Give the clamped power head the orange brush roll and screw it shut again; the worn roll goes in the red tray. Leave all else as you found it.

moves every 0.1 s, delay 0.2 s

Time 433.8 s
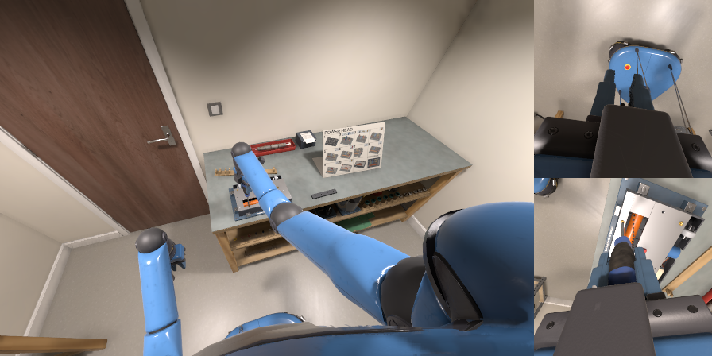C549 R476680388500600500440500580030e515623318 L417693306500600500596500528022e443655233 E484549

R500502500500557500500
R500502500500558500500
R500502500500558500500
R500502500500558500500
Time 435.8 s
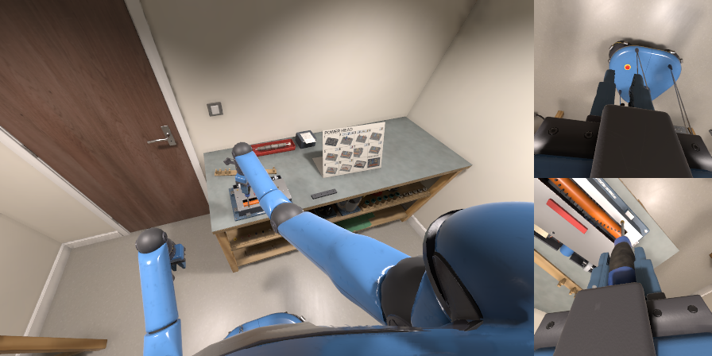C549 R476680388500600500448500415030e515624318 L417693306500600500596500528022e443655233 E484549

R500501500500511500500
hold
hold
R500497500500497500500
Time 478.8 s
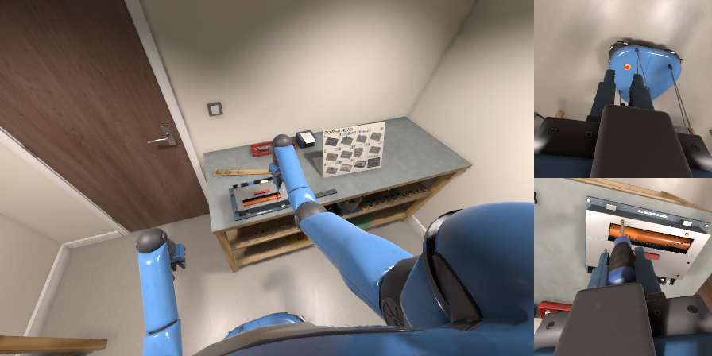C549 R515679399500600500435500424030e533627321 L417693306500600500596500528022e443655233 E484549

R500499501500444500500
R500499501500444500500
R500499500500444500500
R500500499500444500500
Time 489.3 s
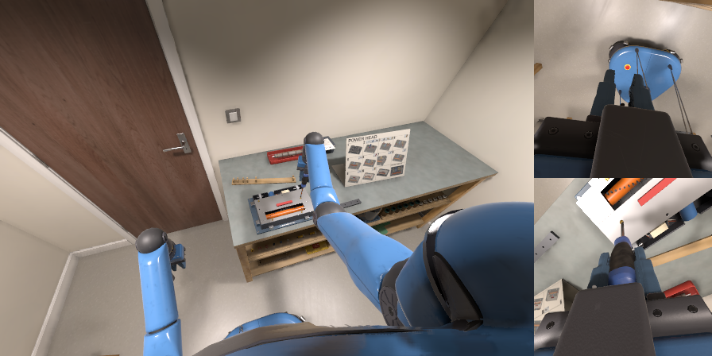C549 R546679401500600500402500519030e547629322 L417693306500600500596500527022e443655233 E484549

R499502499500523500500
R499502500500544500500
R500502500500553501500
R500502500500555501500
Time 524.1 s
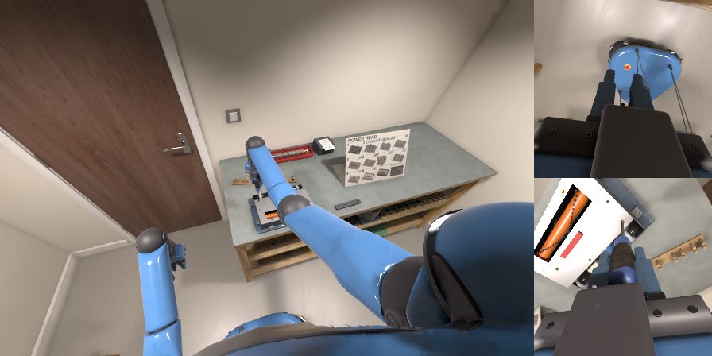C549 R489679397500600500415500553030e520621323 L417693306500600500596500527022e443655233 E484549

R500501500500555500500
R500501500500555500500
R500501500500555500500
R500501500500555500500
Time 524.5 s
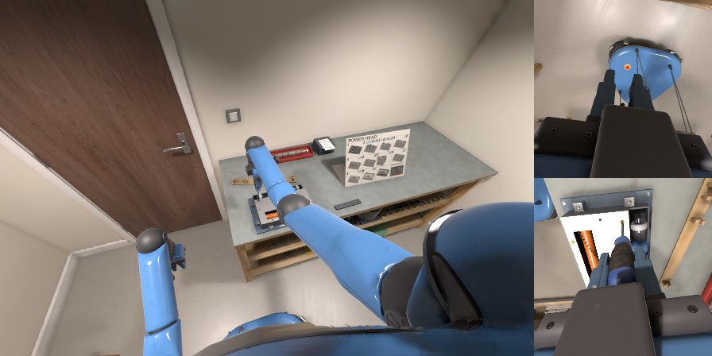C549 R489679397501600500483500599030e520620323 L417693306500600500596500528022e443655233 E484549

R500501500500554500500
R500501500500554500500
R501501500500555500500
R501501500500555500500
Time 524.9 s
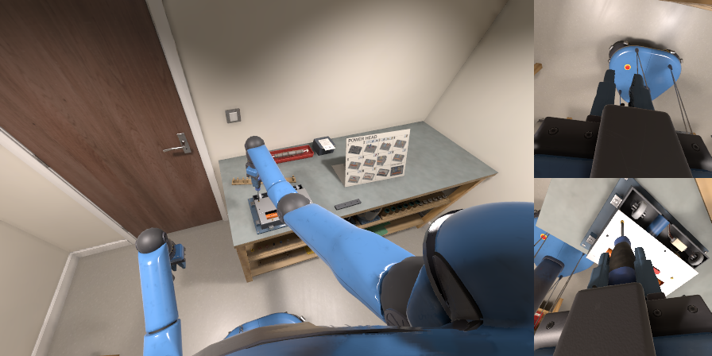C549 R489680397501600500562500579030e520619324 L417693306500600500596500527022e443655233 E484549

R501501500500554501500
R501501500500554500500
R501501500500555500500
R501501500500555500500
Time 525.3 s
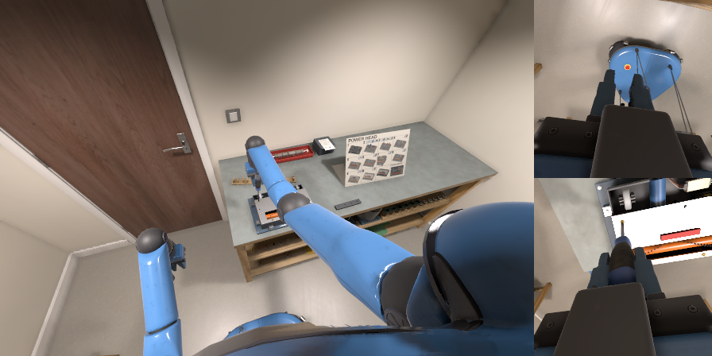C549 R489680397500600499600500507030e520619324 L417693306500600500596500527022e443655233 E484549

R500501500500555500500
R500501500500555500500
R500501499500554500500
R501501499500554500500
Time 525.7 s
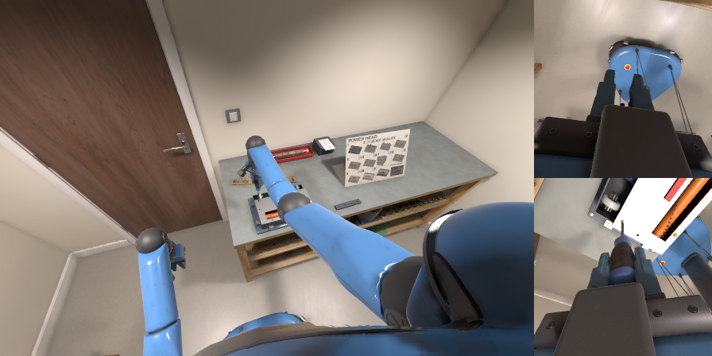C549 R489680397500600499572499431030e520619324 L417693306500600500596500527022e443655233 E484549

R500501499500555500500
R500501499500555500500
R500501499500554500500
R500501500500554500500
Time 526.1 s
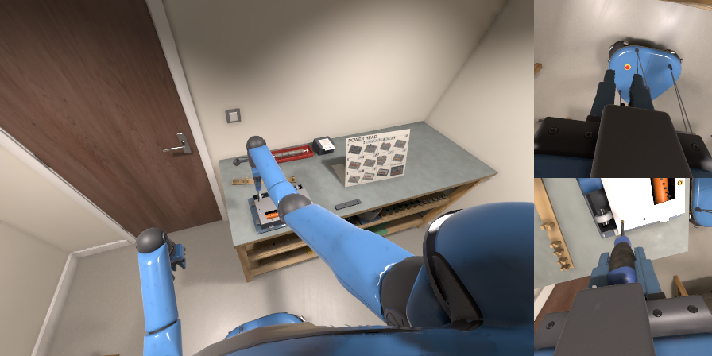C549 R489680397500600500497500400030e520620323 L417693306500600500596500528022e443655233 E484549

R500501500500555500500
R500501499500551500500
R500501499500532500500
hold
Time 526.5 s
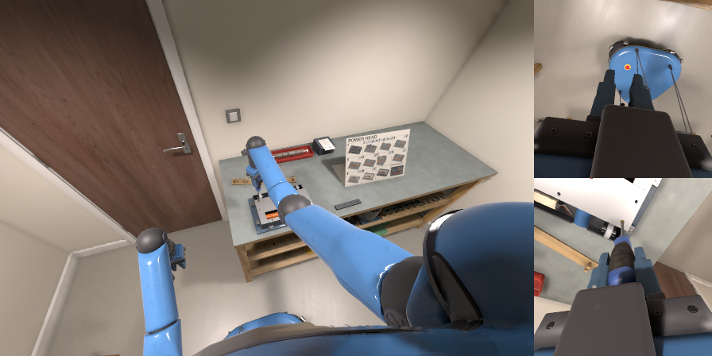C549 R489680397499600500425500433030e521621323 L417693306500600500596500527022e443655233 E484549

R500501500
hold
R500500500
R500497500500497500500
R500493500500491500500
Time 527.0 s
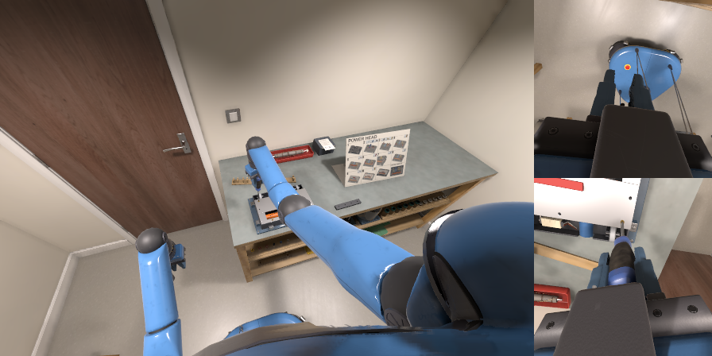C549 R489680397500600500419500441030e521621323 L417693306500600500596500527022e443655234 E484549

R500493500500472500500
R500497500500453500500
R500499500500446500500
R500499500500444500500
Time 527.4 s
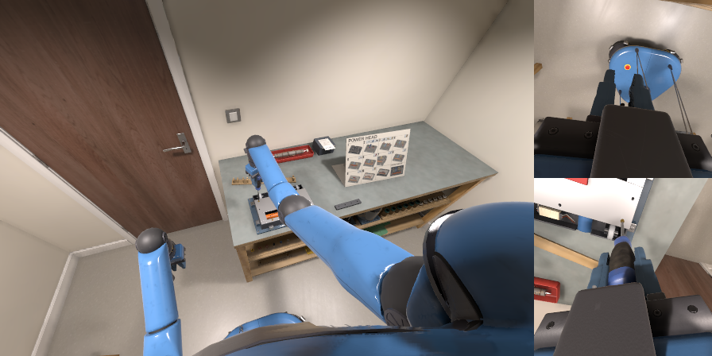C549 R489678396500600500441500419030e521621323 L417693306500600500596500528022e443655233 E484549

R501499500500444500500
R501500500500444500500
R500500500500444500500
R499499500500444500500
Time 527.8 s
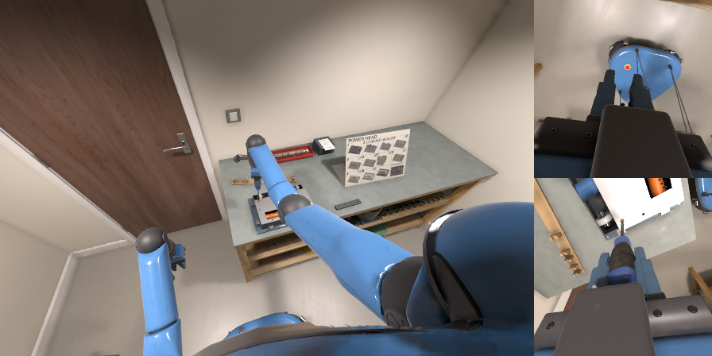C549 R489678397500600500522500402030e521620323 L417693306500600500596500527022e443655233 E484549

R499499500500444500500
R500499500500444500500
R500499500500444500500
R500500500500444500500
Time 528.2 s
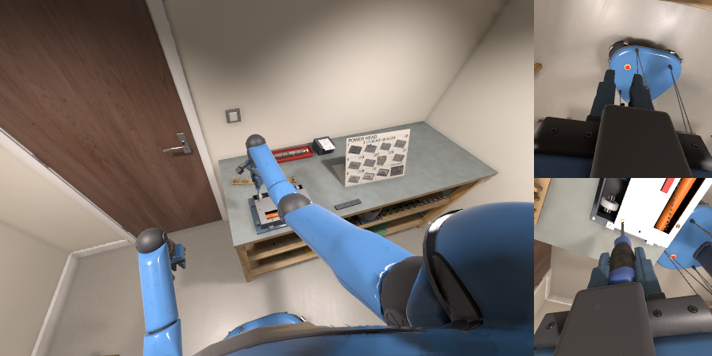C549 R489678397500600499588500453030e520620324 L417693306500600500596500528022e443655233 E484549

R500500500500444499500
R500499499500443499500
R499499499500443500500
R500500499500444500500
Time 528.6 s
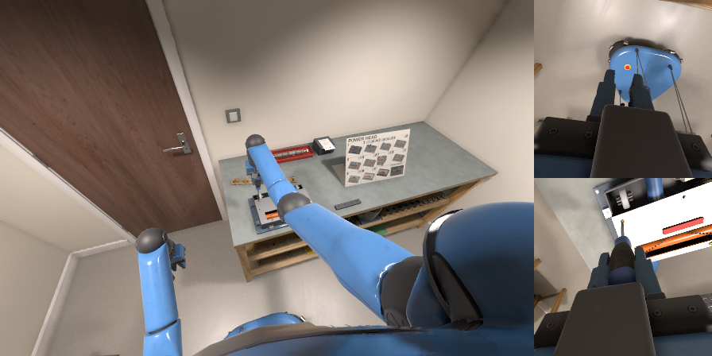C549 R489678397501600499593499536030e520619324 L417693306500600500596500527022e443655233 E484549

R500500499500444500500
R500499499500443500500
R500499500500444500500
R500499500500444500500
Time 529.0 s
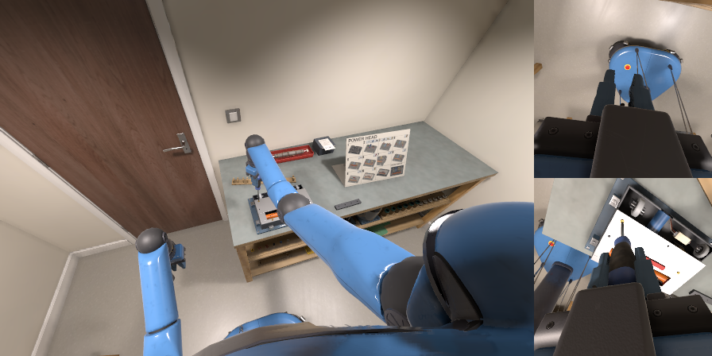C549 R489678397501600500534500594030e520620323 L417693306500600500596500527022e443655233 E484549

R500499500500444500500
R500500499500447500500
R500504499500467500500
R500507500500493500500
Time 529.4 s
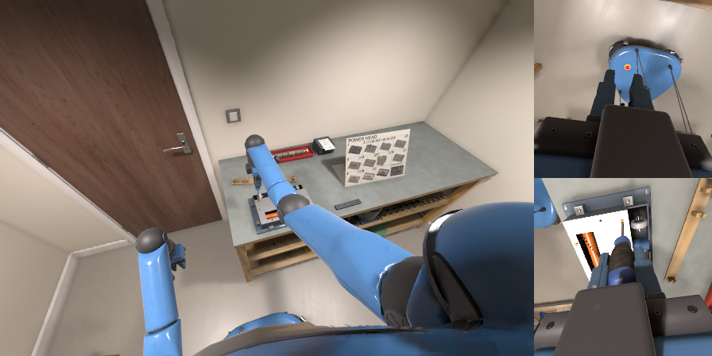C549 R489678397501600500451500587030e520620323 L417693306500600500596500528022e443655233 E484549

R500505500500523500500
R500502500500545500500
R500501500500555500500
R500501500500557500500
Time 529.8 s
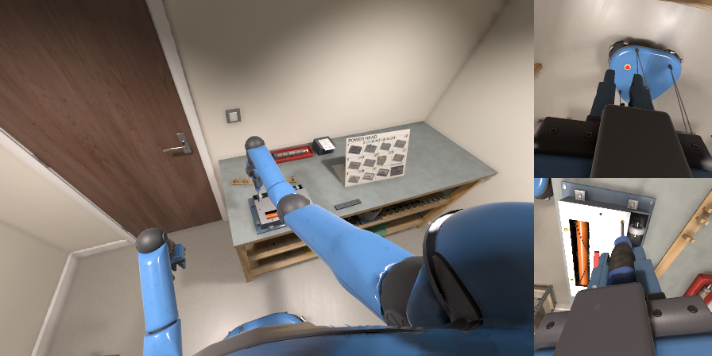C549 R489680397501600500457500590030e520620324 L417693306500600500596500528022e443655234 E484549

R500501500500557500500
R501501500500557500500
R501501500500557501500
R501501500500557500500
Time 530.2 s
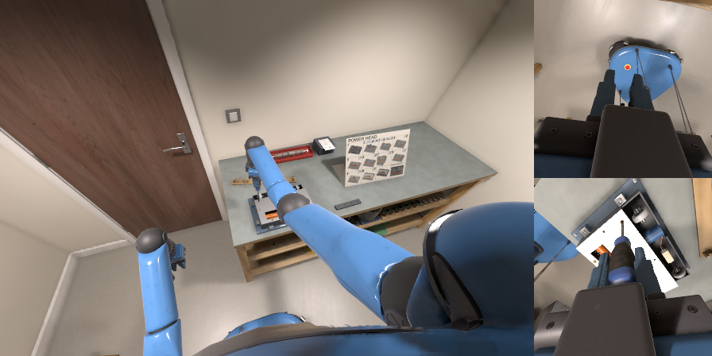C549 R489680397501600500540500592030e520619324 L417693306500600500596500527022e443655233 E484549

R500501500500557500500
R500501500500557500500
R500501500500557500500
R501501500500557500500
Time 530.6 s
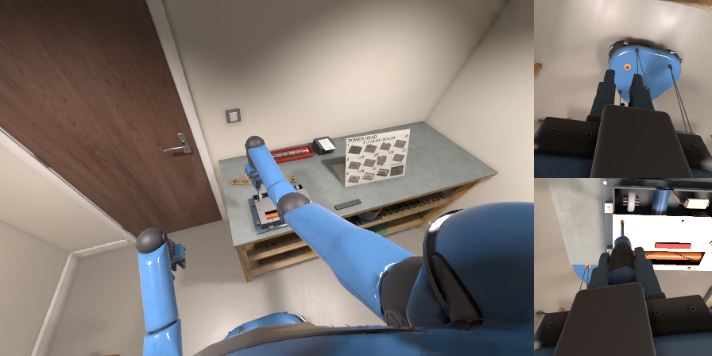C549 R489680397501600499596499528030e520619324 L417693306500600500596500528022e443655234 E484549

R501501500500557500500
R501501500500557500500
R500501499500557500500
R500501499500557500500
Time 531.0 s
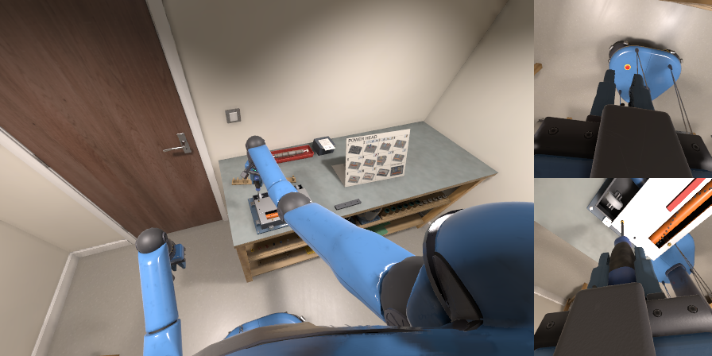C549 R489680397500600499583499445030e520619324 L417693306500600500596500527022e443655233 E484549

R500501499500557500500
R500501499500557500500
R500501499500557500500
R500501499500557500500
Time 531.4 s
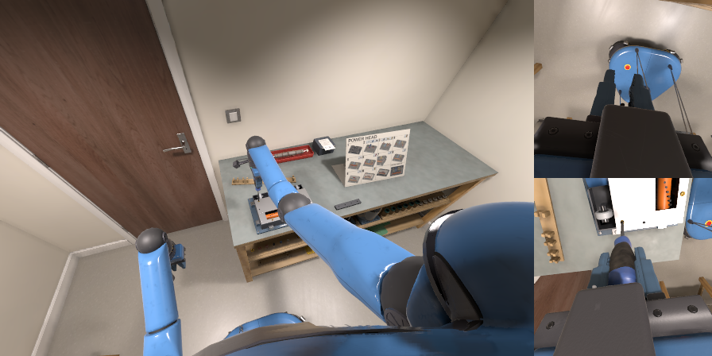C549 R489680397500600499512499401030e520620324 L417693306500600500596500528022e443655233 E484549

R500501499500557500500
R500501500500553500500
R500501500500533500500
R500501500500512500500
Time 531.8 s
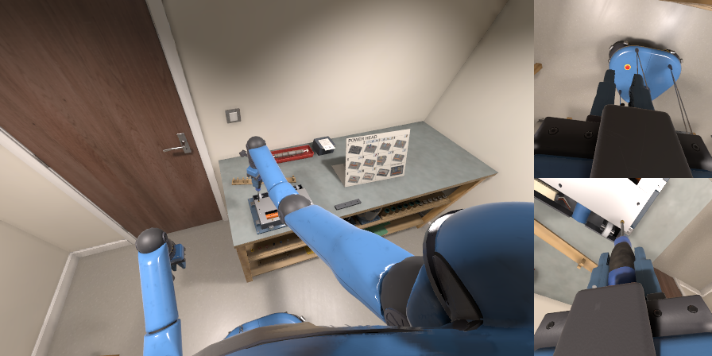C549 R489680397499600500432500426030e521621323 L417693306500600500596500527022e443655233 E484549

hold
hold
R500497500500496500500
R500493500500490500500
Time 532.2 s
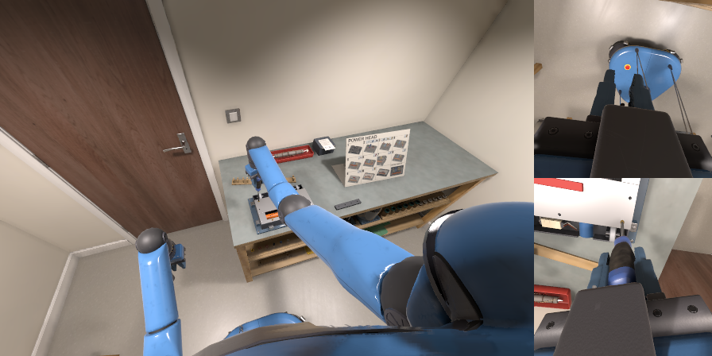C549 R489680397499600500419500442030e521621323 L417693306500600500596500527022e443655234 E484549

R500494500500472500500
R500497500500453500500
R500499500500445500500
R500499500500444500500
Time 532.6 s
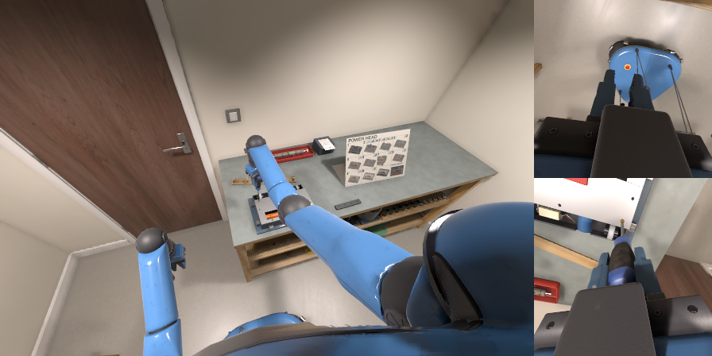C549 R489678396499600500441500420030e521621323 L417693306500600500596500528022e443655233 E484549

R500499500500444500500
R500499500500444500500
R500499500500444500500
R500499500500444500500
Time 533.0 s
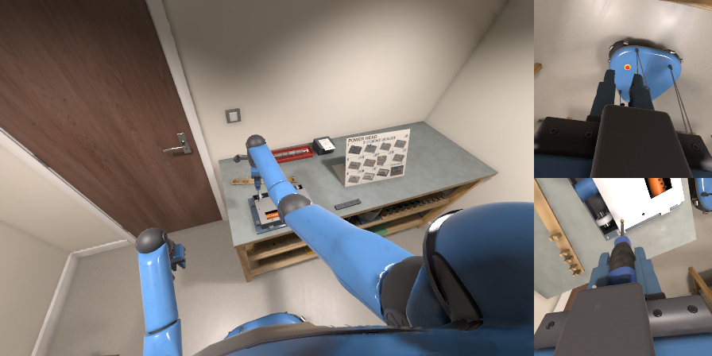C549 R489678397500600499522499402030e520620323 L417693306500600500596500527022e443655233 E484549

R500499500500444500500
R500500500500444500500
R500500500500444500500
R500499500500444500500
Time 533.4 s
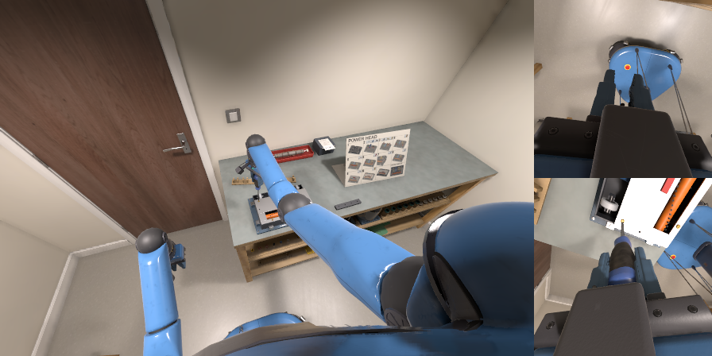C549 R489678397500600499588500453030e520619324 L417693306500600500596500528022e443655233 E484549

R500499499500444500500
R500500499500443500500
R500500499500443499500
R499499500500444499500
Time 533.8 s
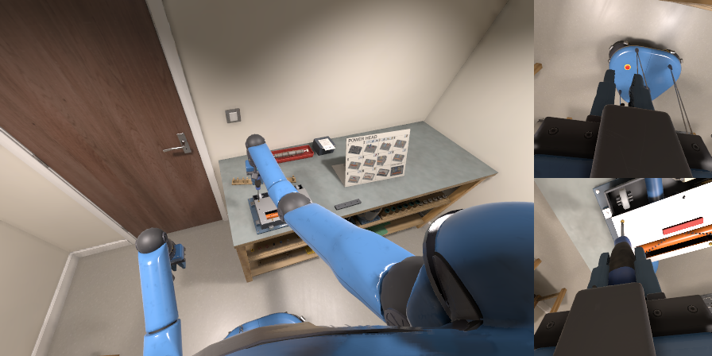C549 R489678397500600499593500536030e520620324 L417693306500600500596500527022e443655233 E484549

R499499500500444500500
R500499499500444500500
R501499499500444500500
R500500499500444500500
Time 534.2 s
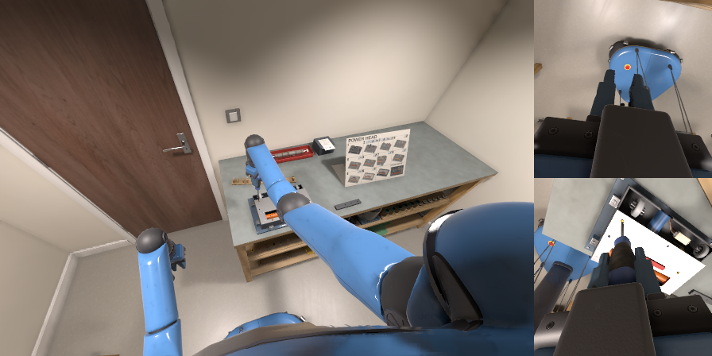C549 R489678397501600500533500594030e520620323 L417693306500600500596500528022e443655233 E484549

R500500500500444500500
R500500500500448500500
R500503500500467500500
R500507499500492500500
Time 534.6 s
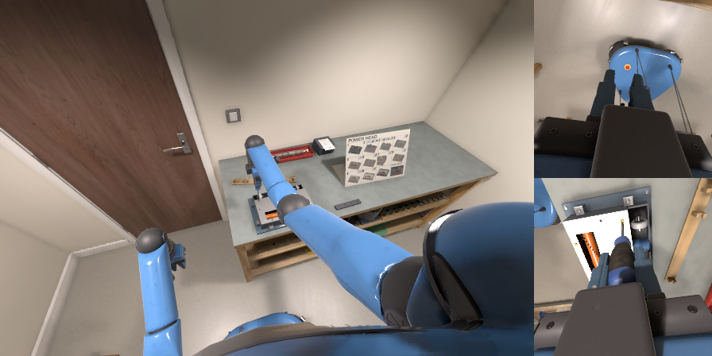C549 R489678397501600500451500587030e520620323 L417693306500600500596500527022e443655233 E484549

R500505499500522500500
R500501500500546500500
R500501500500556500500
R500501500500557500500
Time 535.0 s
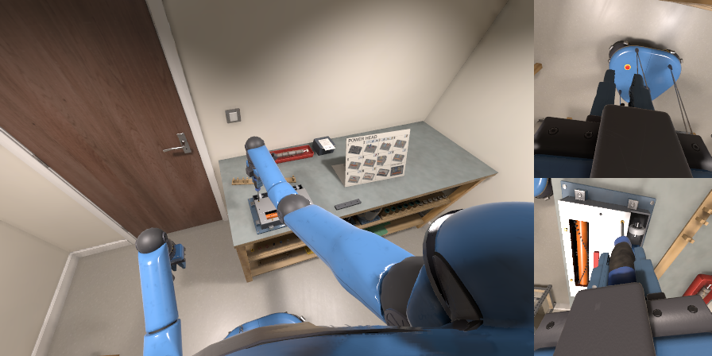C549 R489680397501600500456500590030e520620323 L417693306500600500596500527022e443655233 E484549

R500501500500556500500
R501501500500557500500
R501501500500557500500
R501501500500557500500
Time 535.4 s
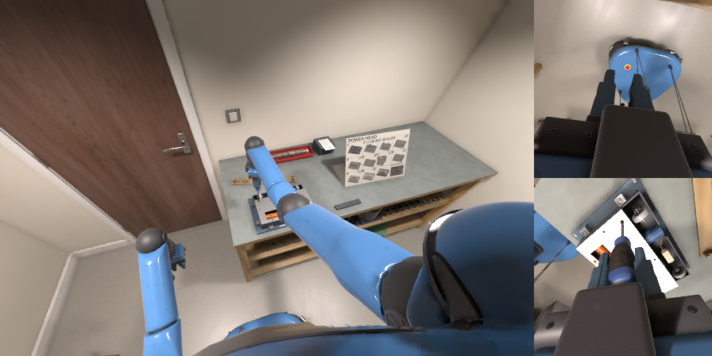C549 R489680397501600500540500592030e520619324 L417693306500600500596500527022e443655233 E484549

R501501500500557500500
R501501500500557500500
R501501500500557500500
R501501500500557500500
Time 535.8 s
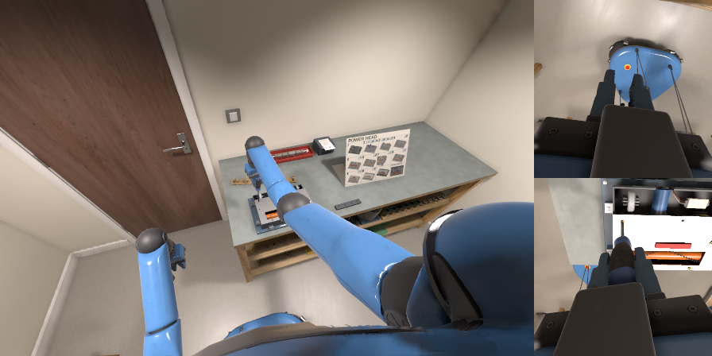C549 R489680397501600499596499528030e520619324 L417693306500600500596500527022e443655233 E484549

R500501500500557500500
R500501499500557500500
R500501499500557500500
R500501499500557500500
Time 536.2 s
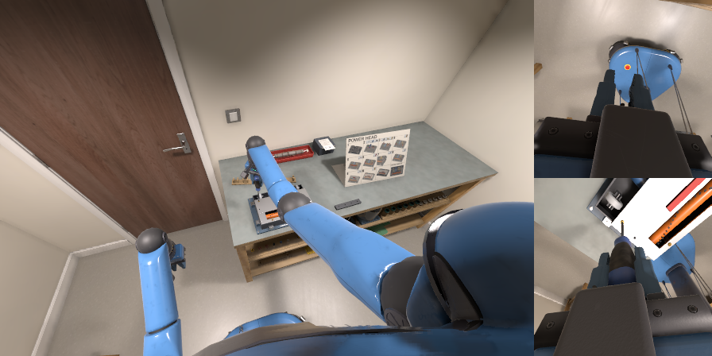C549 R489680397500600499583499444030e520619324 L417693306500600500596500527022e443655233 E484549

R500501499500557500500
R500501499500557500500
R500501500500557500500
R500501500500556500500
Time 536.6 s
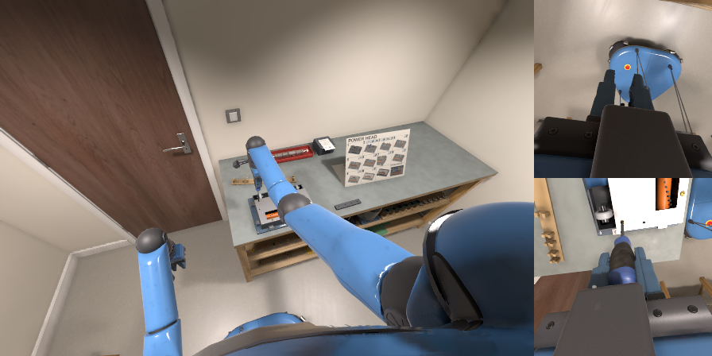C549 R489680397500600499511499401030e520620324 L417693306500600500596500527022e443655233 E484549

R500501499500557500500
R500501499500553500500
R500501500500533500500
hold
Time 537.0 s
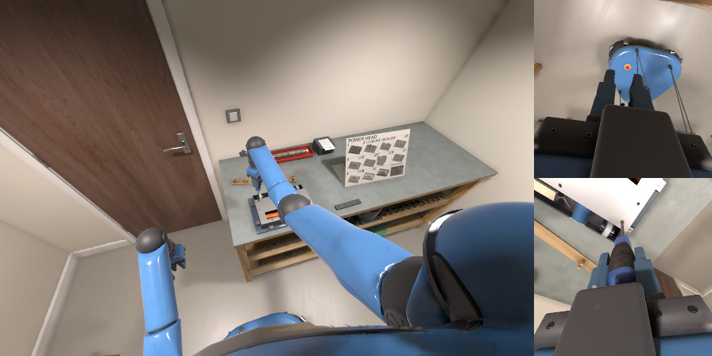C549 R489680397499600500432500427030e521621323 L417693306500600500596500527022e443655233 E484549

hold
R500501500500500500500
hold
R500500500500499500500
R500497500500496500500
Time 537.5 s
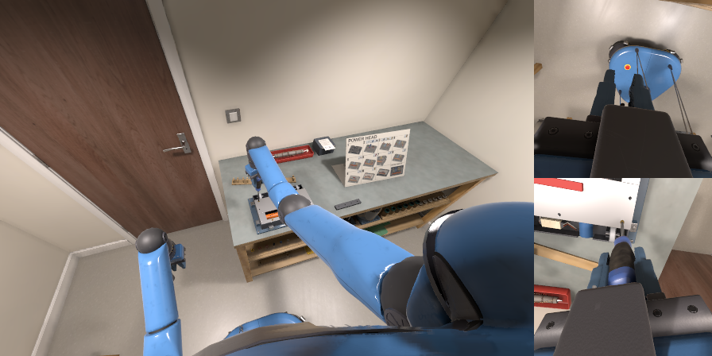C549 R489680397500600500419500441030e521620323 L417693306500600500596500527022e443655233 E484549

R500494500500490500500
R500494500500472500500
R500496500500454500500
R500498500500446500500
